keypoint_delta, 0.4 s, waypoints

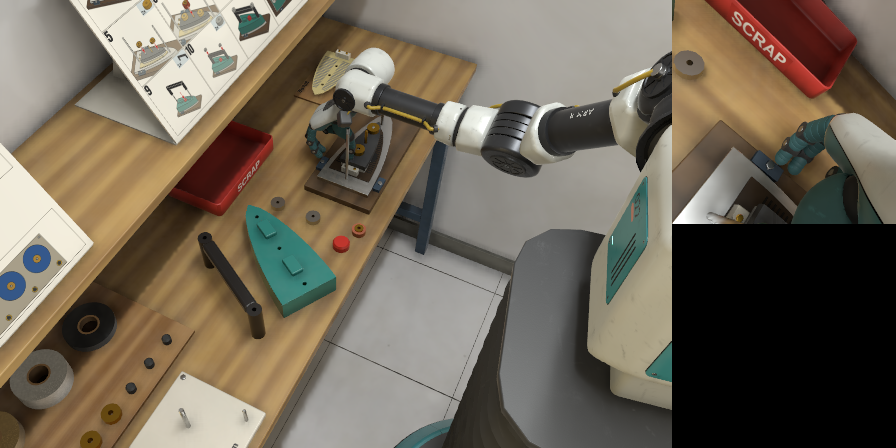R 8 979 945, 20 98 -8, -91 22 34, 52, tips 17 15 125, 24 83 125, 7 82 125, -10 41 66, -21 39 59. Base. Camera 1035, 1 79 61, 100 -1 0

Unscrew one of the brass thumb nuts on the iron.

R539496503492505503481498507t499495500i500501500r500500499l501499499 B500500500
